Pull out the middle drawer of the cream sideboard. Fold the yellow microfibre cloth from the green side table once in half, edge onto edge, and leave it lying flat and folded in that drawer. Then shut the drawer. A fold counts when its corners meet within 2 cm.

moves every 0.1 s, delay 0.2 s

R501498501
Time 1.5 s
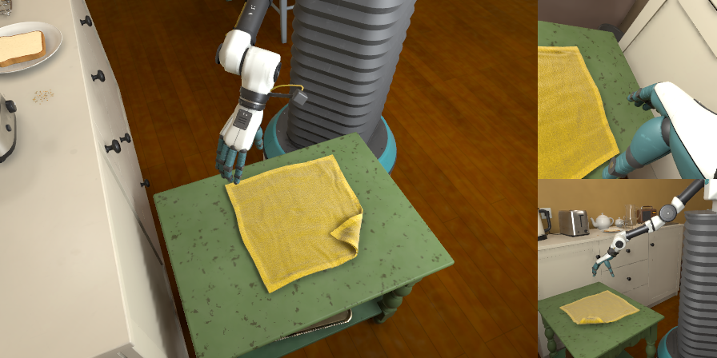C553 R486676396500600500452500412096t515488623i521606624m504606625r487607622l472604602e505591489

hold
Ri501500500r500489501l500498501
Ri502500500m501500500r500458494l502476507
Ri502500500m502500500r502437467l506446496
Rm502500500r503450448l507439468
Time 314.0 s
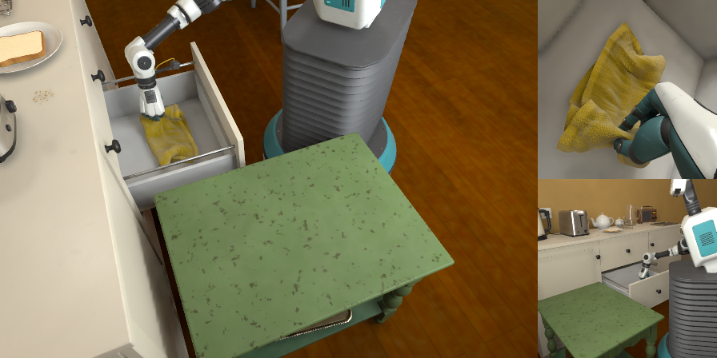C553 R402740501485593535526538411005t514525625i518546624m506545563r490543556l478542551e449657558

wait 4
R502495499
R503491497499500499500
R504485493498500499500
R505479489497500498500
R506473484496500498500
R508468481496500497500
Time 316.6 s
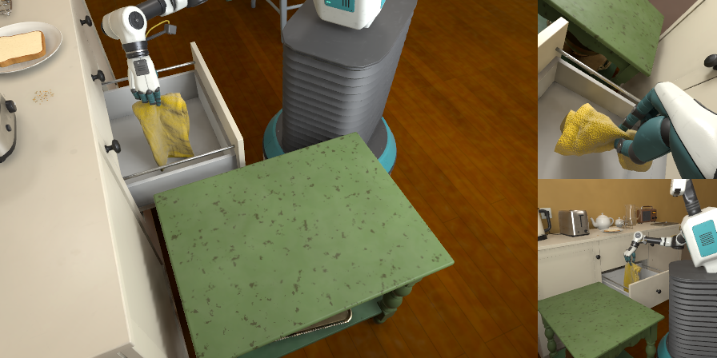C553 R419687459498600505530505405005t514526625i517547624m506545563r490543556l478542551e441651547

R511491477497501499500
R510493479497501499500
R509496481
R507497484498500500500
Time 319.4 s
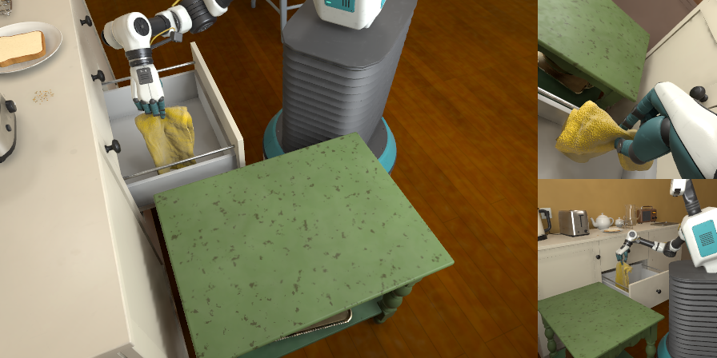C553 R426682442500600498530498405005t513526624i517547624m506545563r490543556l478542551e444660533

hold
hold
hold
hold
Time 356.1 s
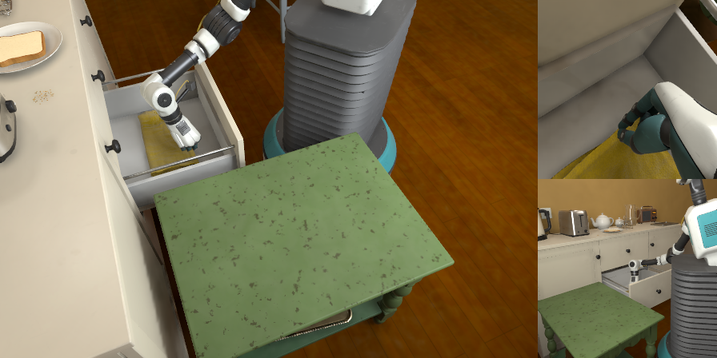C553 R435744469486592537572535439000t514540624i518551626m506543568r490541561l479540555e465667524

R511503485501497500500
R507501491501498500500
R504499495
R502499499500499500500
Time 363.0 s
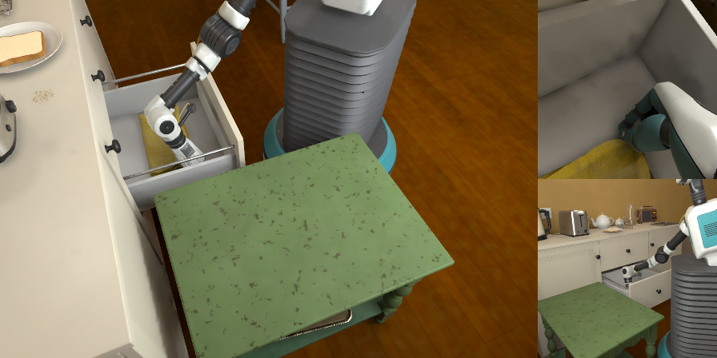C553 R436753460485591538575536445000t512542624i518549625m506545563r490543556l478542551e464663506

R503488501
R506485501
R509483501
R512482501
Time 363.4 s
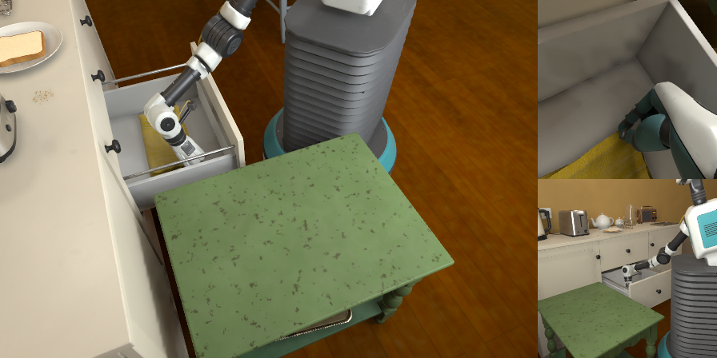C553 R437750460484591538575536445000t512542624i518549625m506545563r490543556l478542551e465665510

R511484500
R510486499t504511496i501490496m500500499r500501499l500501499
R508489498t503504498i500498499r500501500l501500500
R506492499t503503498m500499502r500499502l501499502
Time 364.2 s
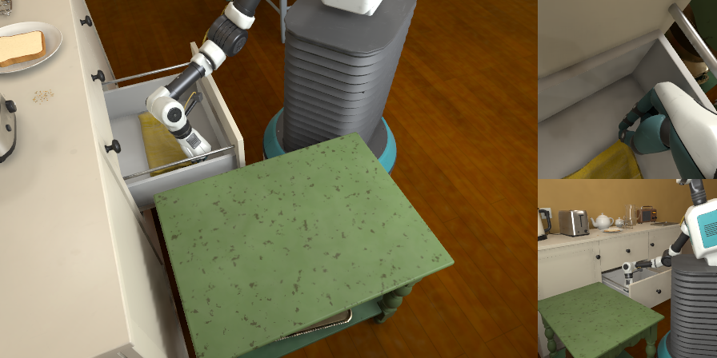C553 R442742459484591538575536445000t513541624i517551625m506544566r490542558l479541553e468668515

Rl500500501
R501496500r500500501
R501492500
R501487500
R501482500t501503499
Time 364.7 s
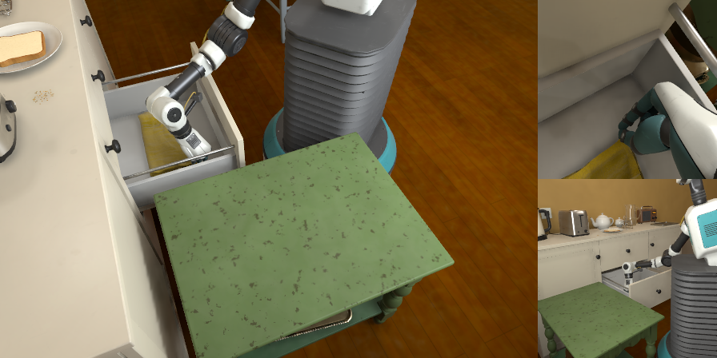C553 R442742459485591538575536445000t513541623i518551625m506544568r490542560l478541554e468668516

R501478500
R501476499
R501478499
R501483500
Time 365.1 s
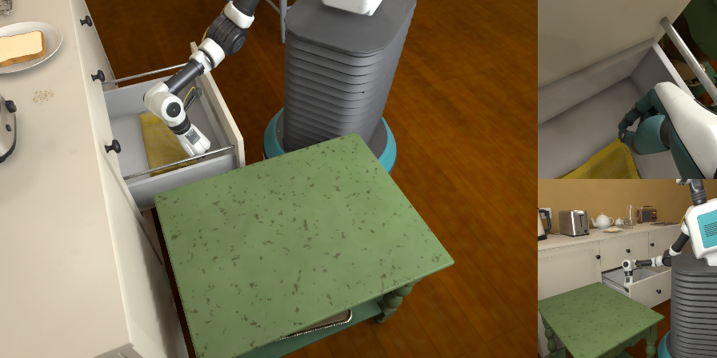C553 R442735459484591538575536445000t513540624i518551625m506544568r490542560l478541555e467668518

R501489501
hold
R501497500
hold
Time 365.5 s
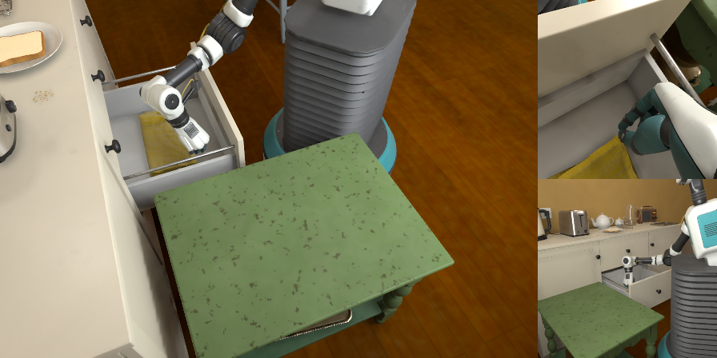C553 R442730459484591538575536445000t513540624i518551625m506544568r490542560l478541555e467668519

hold
Ri500498499
R500497500
R500492500
R500484500
R499475499498500500500
R498467498497500499500
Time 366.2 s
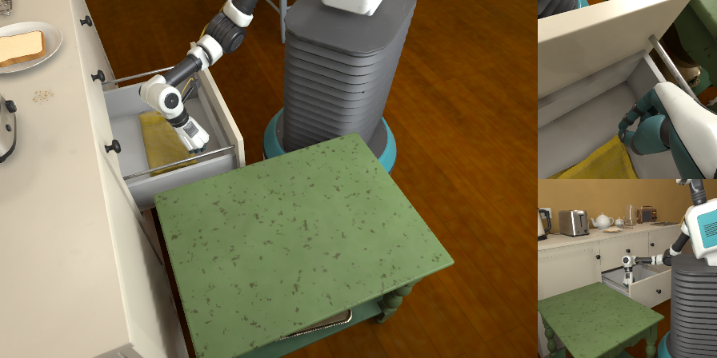C553 R442729459485591538575536445000t513541623i518551625m506544568r490542560l478541555e466668519

R498463497496500498500
R499461496496500498500
R500463496496500498500
R500467496497500499500
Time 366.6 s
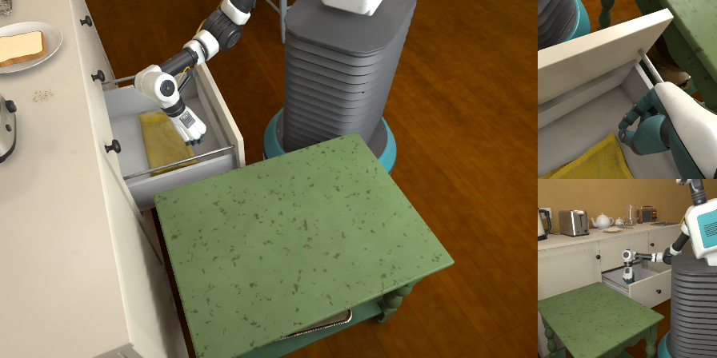C553 R441717458486593534576532443000t513541623i518551625m506544568r490542560l478541555e463666521

R500474497497500499500
R501482499498500499500
R501490500
hold
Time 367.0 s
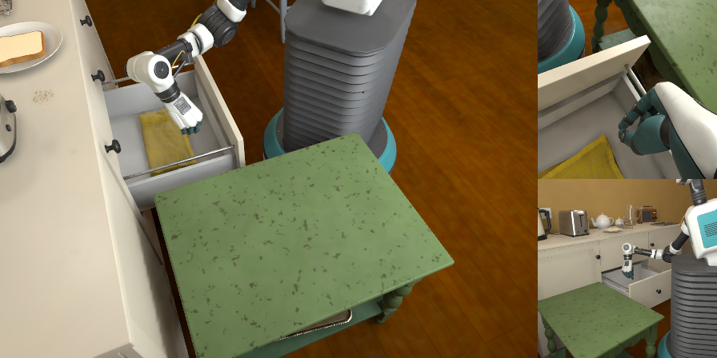C553 R441706456487595529576528442000t513541623i518551625m506544568r490542560l478541555e460663522

hold
R501498501
hold
R500498502499500500500
R498499504499500501500
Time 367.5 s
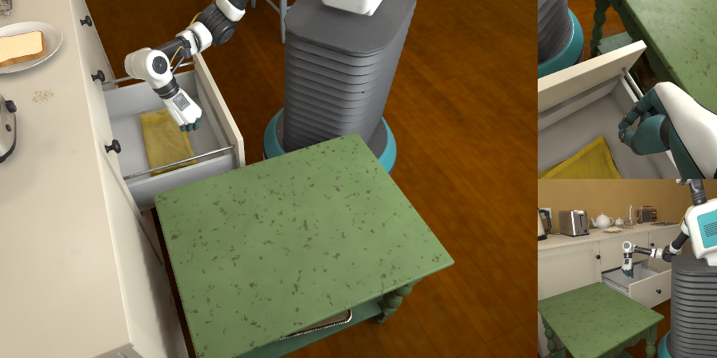C553 R441704456488595529577527442000t513541623i518551625m506544568r490542560l478541555e460663522

R494499509498500502500
R490499515498500504500
R485499522497500505500
R480500529497499507500
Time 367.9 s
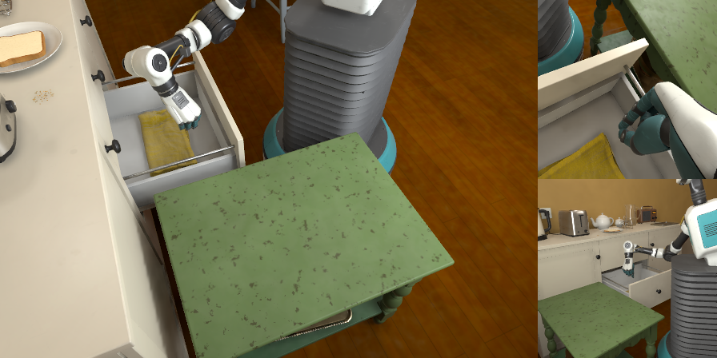C553 R439704459486595527576528441000t513541623i518551625m506544568r490542560l478541555e458662526

R476500536497499508500
R473500540497499510500
R472499542497499510500
R472498543497498511500
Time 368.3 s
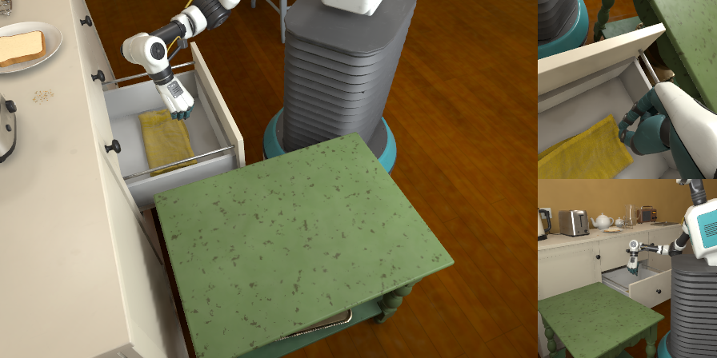C553 R429705472476594523573533441000t513541623i518551625m506544568r490542560l478541555e453657542

R473498541498498510500
R475498537499498510500
R479498531500499508500
R483498526501499507500
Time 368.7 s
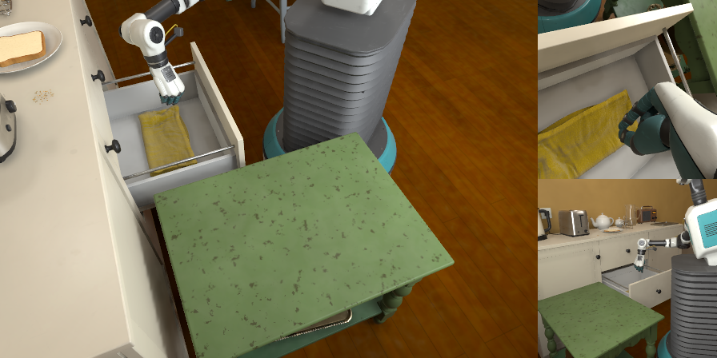C553 R418705487463591519570541441000t513541623i518551625m506544568r490542560l478541555e448642559

R488498519501499505500
R493498512
R497498506500500502500
hold
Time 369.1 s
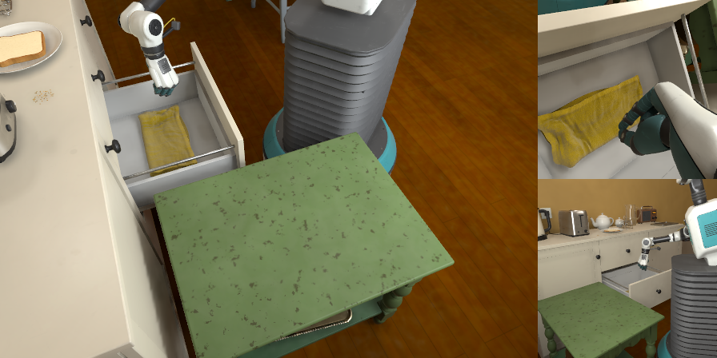C553 R412705495456588519568546443000t513541623i518551625m506544568r490542560l478541555e445633565

hold
hold
R500499501500501500500t501502499
R499500501499503500500t501496500i500504501m500499502r500499501l501499501
R497502501499506500500t501486501i499515502m500499505r500500502l500500502
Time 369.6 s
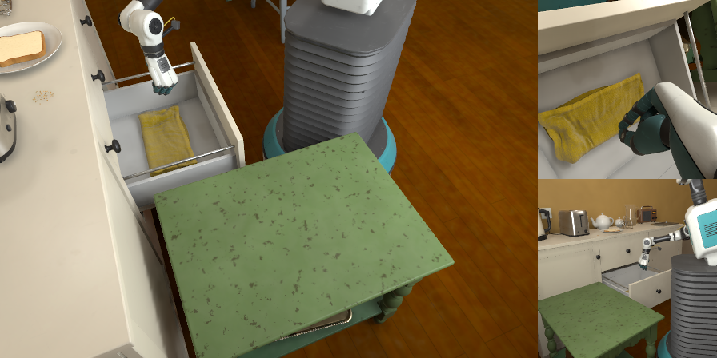C553 R412705496455587520567547442000t513541623i518551625m506544568r490542560l478541555e445632566

R495503501498508500500t501480501i498522501m500500506r500500502l500500502
R492505500497512500500r500500502l500500502
R489506500496515501500r500500502l500500502
R487509500496519501500i499502499r500500502
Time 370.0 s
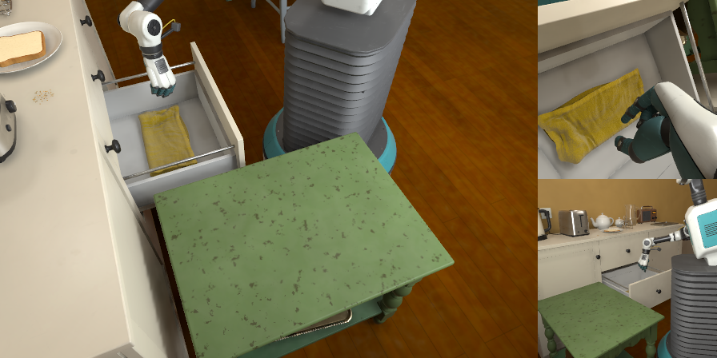C553 R410707496458588522561545435020t514523624i516571627m506544574r490541563l478540557e445632566

R487509500495520501500t501500500r500500502l500500501
R489508501496517500500
R491505501496513500500r500499501
R492504500497511501500r500499501l501499501
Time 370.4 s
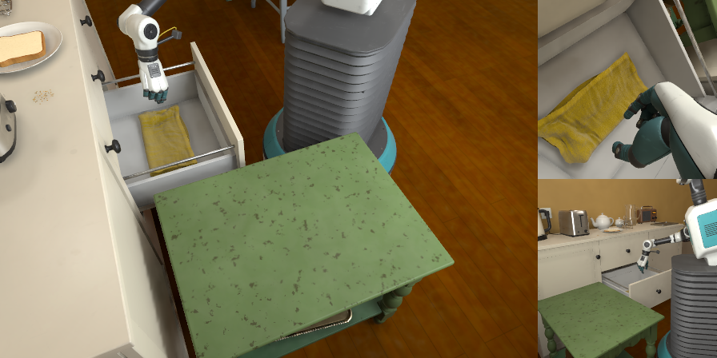C553 R405711496464589527542542419023t515520624i515573626m506544574r490541565l478540558e446635565

R493504500497511501500t500501500i499499500
R493504500497511501500
R493504501497511500500i500499500
R493504501497510500500
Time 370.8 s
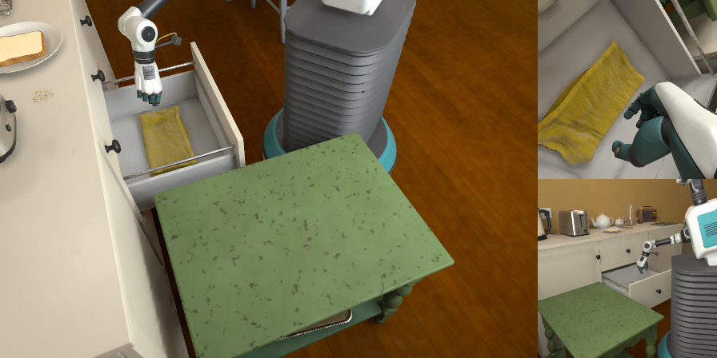C553 R401713496467590528529538412022t515521624i515572626m506544574r490540566l479539559e447637565

R493505501497510500500
R493505501496511501500
R493505501496511501500
R493504502497511500500
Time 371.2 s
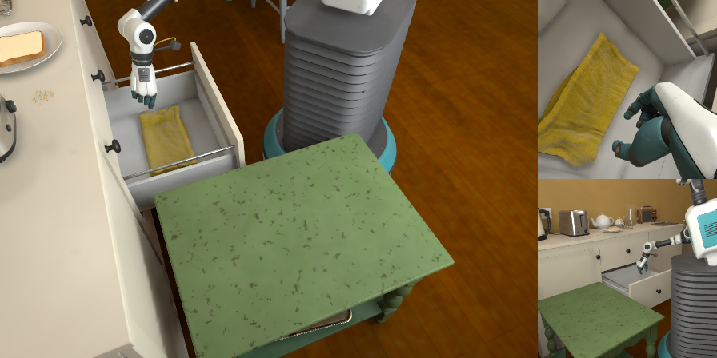C553 R398716496472591529516534407022t515521624i515572626m506544574r490540566l479539559e448638565

R493504502497510500500
R493504501497510500500
R493505501496511501500
R493505501496511501500
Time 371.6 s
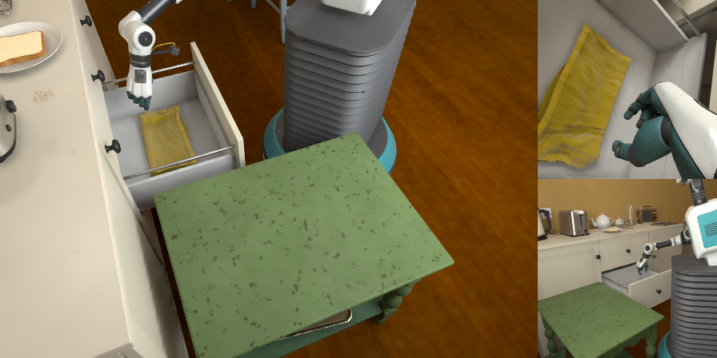C553 R395718497476593529503530405022t515521624i515572626m506544574r490540566l479539559e448640564

R493506502496511500500
R493506502497510500500
R493506501497510500500
R493506501497510501500
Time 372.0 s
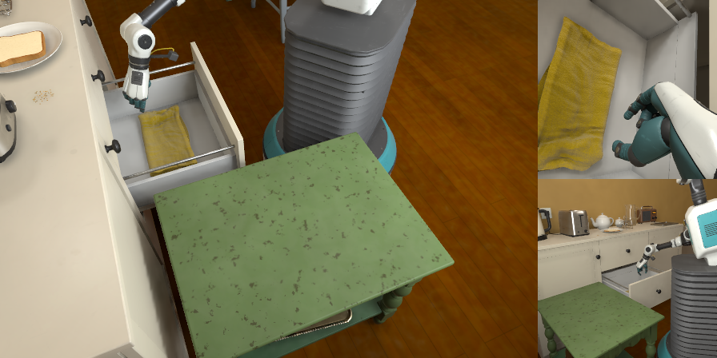C553 R392721497480594527489525404022t515521624i515572626m506544574r490540566l479539559e449642563

R493507502496511501500
R490511504495515501500
R487516505494518501500
R486521506494520501500
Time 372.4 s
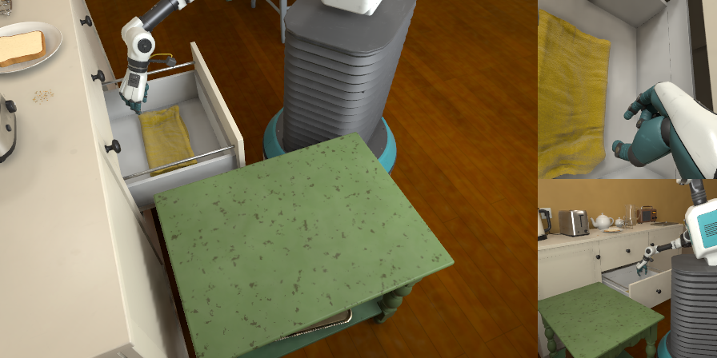C553 R389725498484595525474520406022t515521624i515572626m506544574r490540566l479539559e450644562

R487523506494520501500
R489525507495518501500
R491525507497516502500
R494522506498512502500
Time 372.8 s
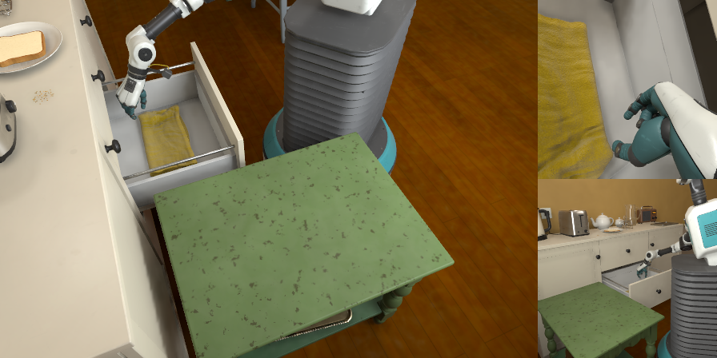C553 R384735500490597521450513415022t515521624i515572626m506544574r490540566l479539559e453651558

R496518505499509501500
R497512503499506501500
R499507502500504501500
R500502501
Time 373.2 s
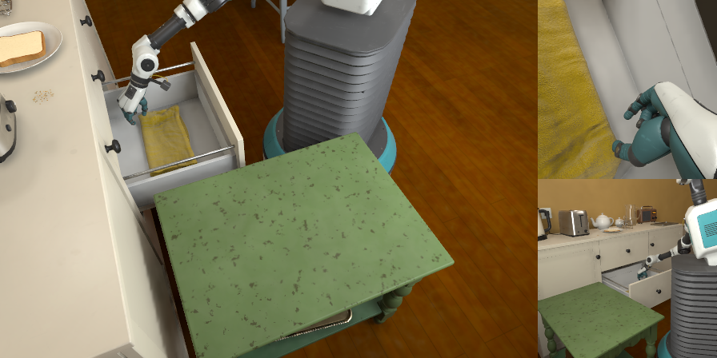C553 R381743502491597521439511422022t515521624i515572626m506544574r490540566l479539559e455655553

hold
hold
hold
R502502500498500499500
R502506499497500498500
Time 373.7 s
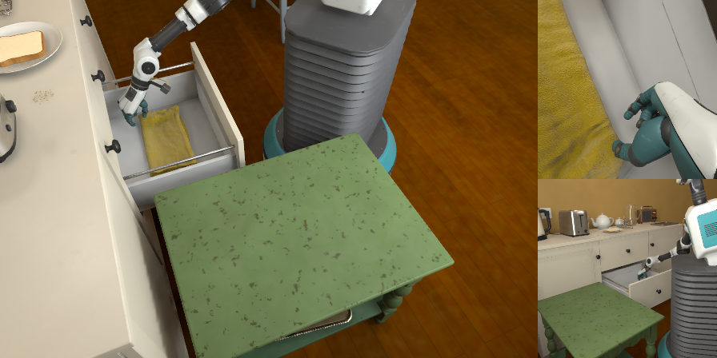C553 R381744502491597521437511423022t515521624i515572626m506544574r490540566l479539559e455656552

R501511499497500499500
R500511499
R501511500
R502509500500500500500
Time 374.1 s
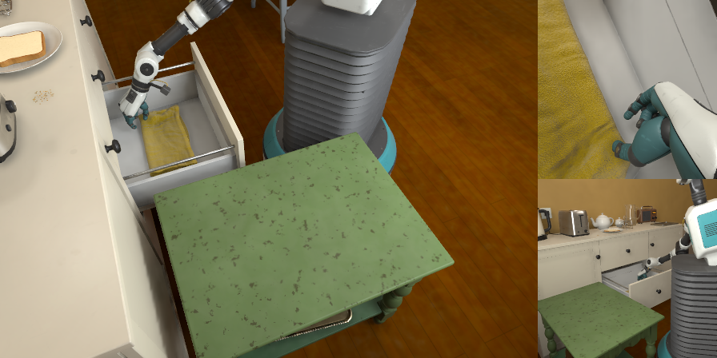C553 R381749502493598518437509423022t515521624i515572626m506544574r490540566l479539559e456658548

R502507500
R502505500
R501502500
R501500500i500499500
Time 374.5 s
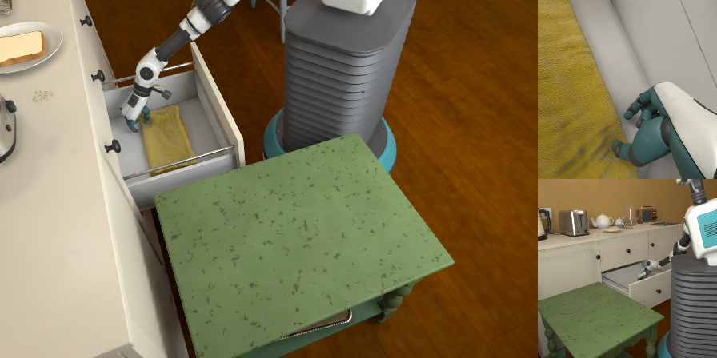C553 R381753502493598518438510422022t515522624i515572626m506544574r490540566l479539559e457660543

R502499501t500504500i500494499m500500499r500500499
R503499502t501508499i501491498m500500497r500500497l500500498
R504499503t501511498i501489498l501500497
Rt501507499i501494499m500500497r500500497
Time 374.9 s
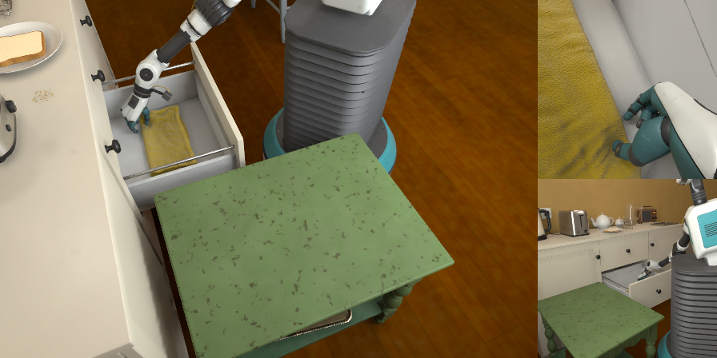C553 R381753502493598518438509422016t515524624i515567625m507544573r490540565l479539559e457660542

R503497502t501508498i501493498m500500497r500500497l501501497
R503497501t501507499m500500497r500500497
R503498502i500495499m500500497r500500497l500500498
R503498502t500504499m500500497r500500497l500500498
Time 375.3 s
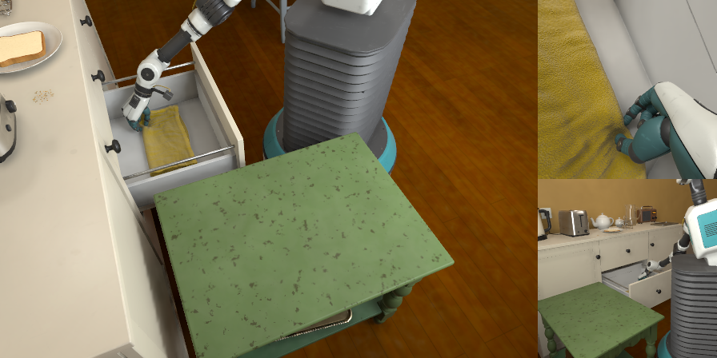C553 R382754503493598518437510423003t516533622i517558623m507544569r490540561l479540555e457660544

R503497503t500504499i500497500m500500497l500500498
R504497503t500504499i500497499m500500497r500501498l500501498
Ri500496500
R503498502t500504500m500501498r500501499l500501499
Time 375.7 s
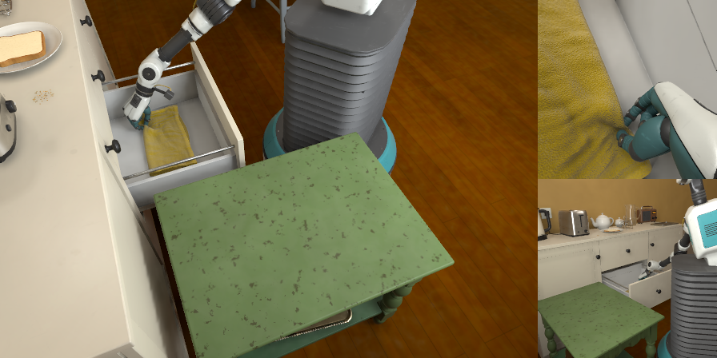C553 R383754504493598518438509422000t516537622i517556623m507544565r490540558l479540553e458660545

R503498502r499501499l500501499
R503498503t501505499i501495498
R503498503t500506498i501494498r500501499
R503498502i501493498r500501499
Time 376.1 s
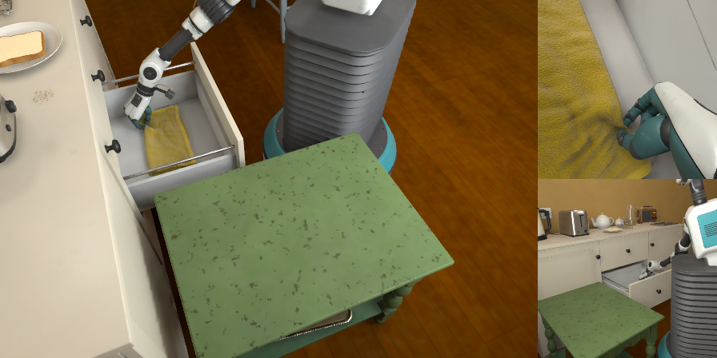C553 R383754504493598518437509423000t516538623i516556624m507545563r490541557l478541551e458660546

R503498501
R503498501r500501499
hold
R502498501
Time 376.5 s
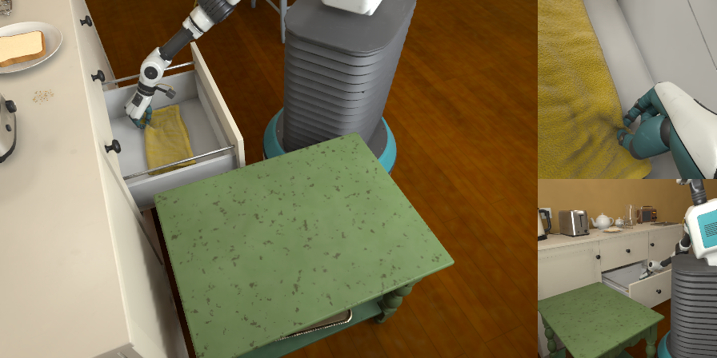C553 R384754505493598518437509423000t515538622i516555624m507545563r490542556l478542551e458660547

hold
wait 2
R500498498t501505499i501495498m500500501r500500501
R498497496t500499500i500501500m500498503r500500503l500499501
R498497495t500493501i499508501m500500506r500498508l501498506
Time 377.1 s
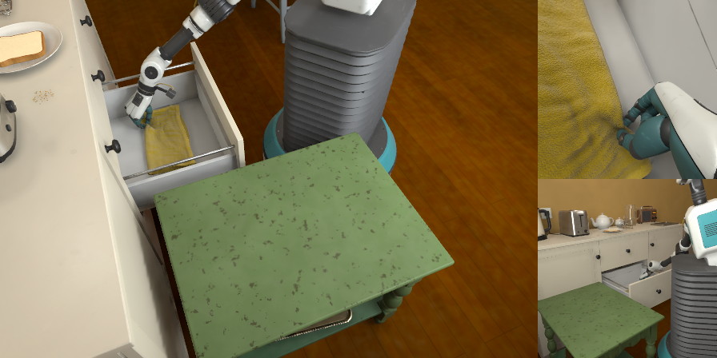C553 R384754505493598518437509423000t515537623i516555624m507545563r490543556l478542551e458660547

R498497495t500490502i499511502m500499506r500498505l500498505
R499497496t500488501i499512501r500499503
R499497497t500489501m499500502r500500502l500500502
R499497497t500487500i499508500m499500502
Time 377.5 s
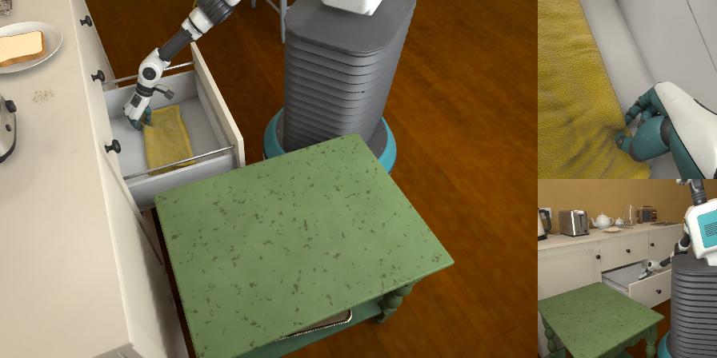C553 R383753503493598518437510423010t515529624i516565625m507543570r490541562l478539556e457660545

R499497497t500489500i499507500m500500502r500500502l501500502
R499497497t501490500i500509500m500500502r500500502
R499497498i500507500m500500502l500500502
R499495498m500500502
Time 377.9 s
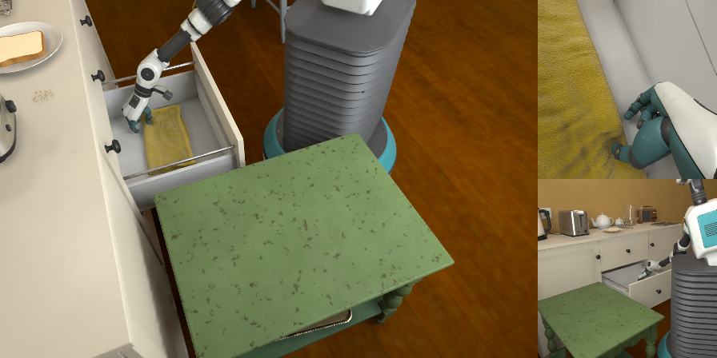C553 R382753502493598518438509423028t515516624i515574625m506543572r490541565l479539558e457660543

R500493498t500499500m500500502l500500501
R500488498t500504500i500499500
R501484499t500506500i500496500
R501479500
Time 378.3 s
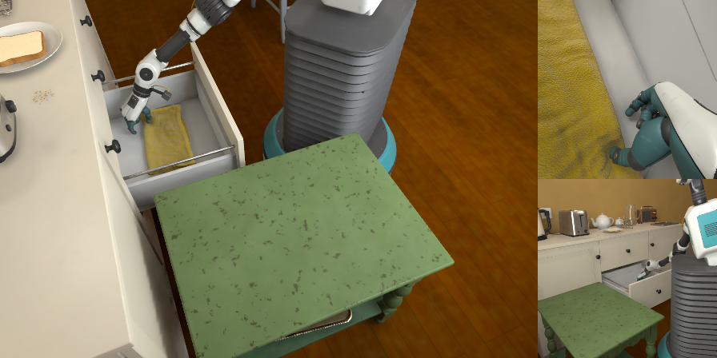C553 R381752501493598518437509423033t515513624i515578625m506543574r490541566l478539560e456659544

R502476501
R504471499501496501500
R507467497501492501500
R511463496502488501500
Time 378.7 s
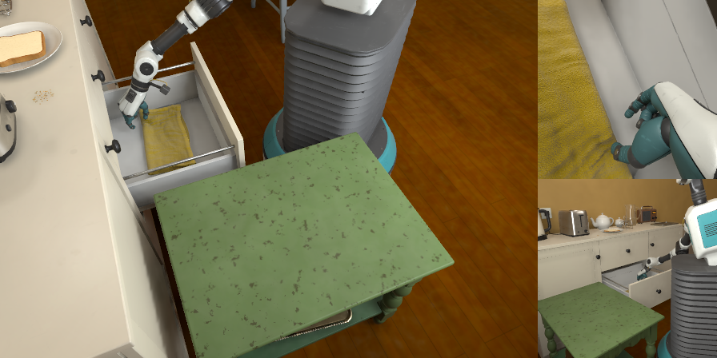C553 R381744501492598518438509422026t516518624i515575625m506543574r490541566l479539560e455656552

R514461496503486500500
R518460495503484501500
R519460495503483501500
R520462495503482502500
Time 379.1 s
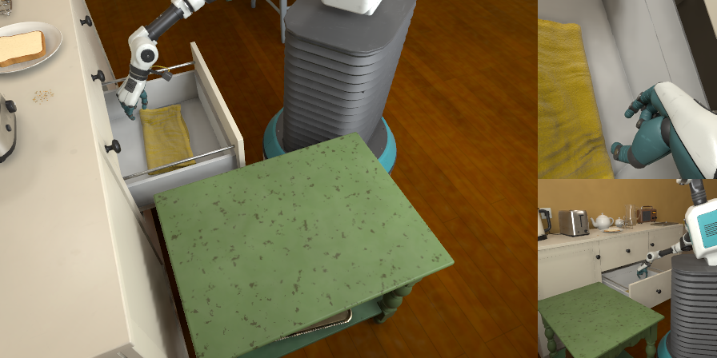C553 R386730499487597520453511412026t515518624i515575625m506543574r490541566l479539560e452647562

R519464495503482502500
R517469496503483502500
R514473497502484501500
R511481498502486501500
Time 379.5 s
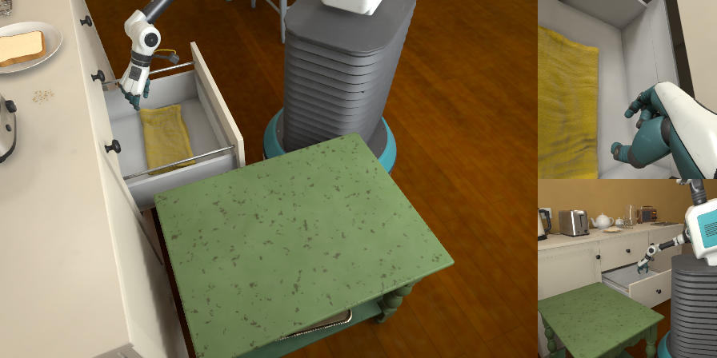C553 R392717498479596520475514404026t515518624i515575625m506543574r490541566l479539560e447633570

R509487499501489500500
R506492499501493500500
hold
hold
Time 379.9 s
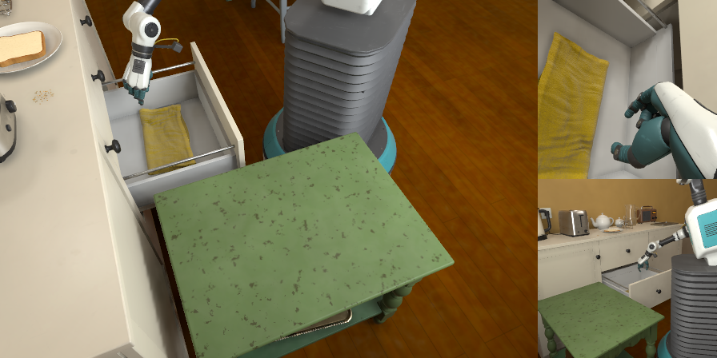C553 R396712497476595518490516402026t515518624i515575625m506543574r490541566l479539560e445626571

hold
R501499502500499500500t500504500i500494500
R502499503500498499500t499510500i500489500
R504501505501496499500t500507500i500493500
R507502506502493498500i500496499m500500499l500500499
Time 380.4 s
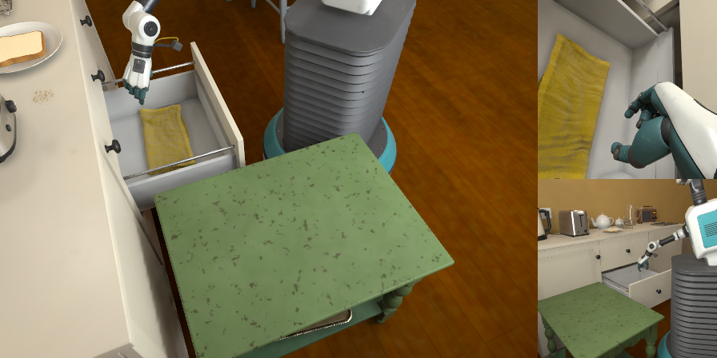C553 R396712497476595518491516402022t515520624i515572625m506543574r490541566l479539560e445626571

R509504509502490497500t500502500i500498500m500501500l501500500
R511506511502487496500t500503500m500500501
R513507514502484495500t500502500i500498500m500500501
R514508515502483495500t500507498i501493498m500500498r500500498l500500498
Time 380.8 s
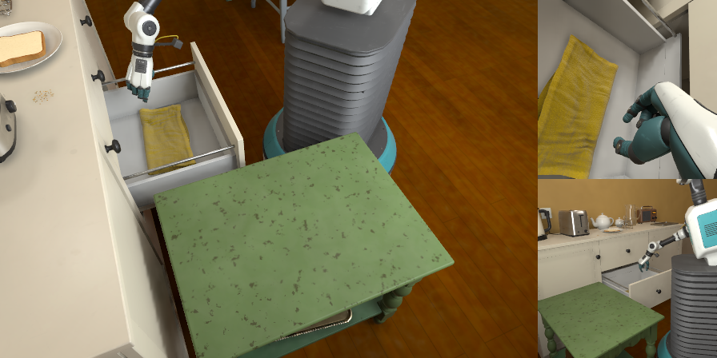C553 R398714499477596518502519402013t515527624i515566625m506544574r490541566l479539559e446627572

R514508517501482495500t500501500i500498500m500500499r500499500l499500500
R515508518500481495500t500504499i500496499m500500499r500500499l500500499
R515507519499481495500t501507498i501494498m500500497r500500497l500500498
R514507518498481495500t500498501i500503501m500500501r500500501l500500501
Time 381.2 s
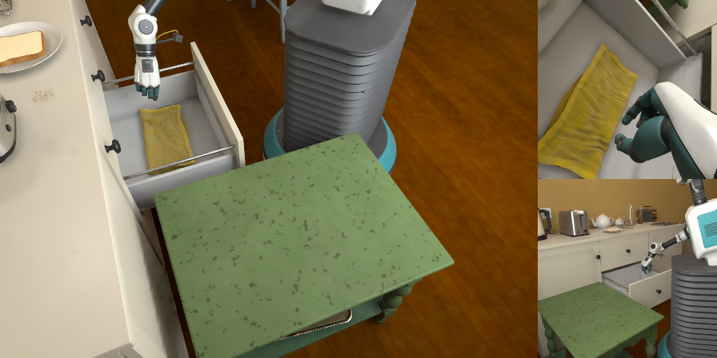C553 R403718505480597515526520405007t515531624i516562625m506544573r490540565l479539559e448629573

R513506517497483495500i499505502
R512505515497485496500t499495502
R509503512497489497500
R507502510498492498500
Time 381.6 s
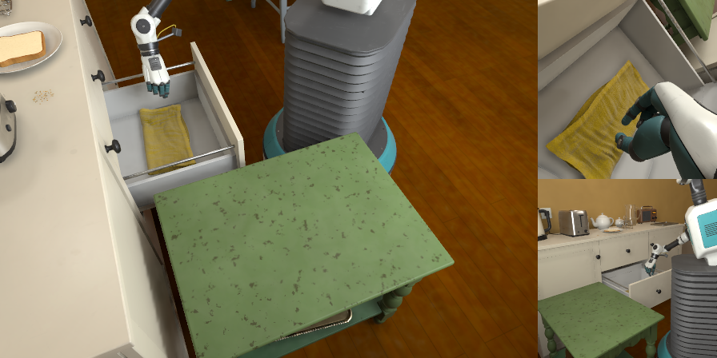C553 R408721511484598507549514414008t515530624i515563626m506543574r490540565l478539559e450632574

R505500506498495499500
R504499504499496500500
hold
hold
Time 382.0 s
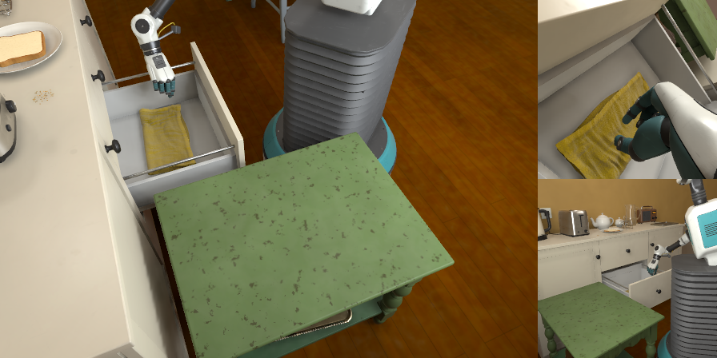C553 R410722514486599503558510419009t515529625i515564626m506544574r490540566l478539560e451633575

R501498501
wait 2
R502489496497498498500t500506500i501494500
R503479492493496495500
R505466486488493492500t500506500i501493500
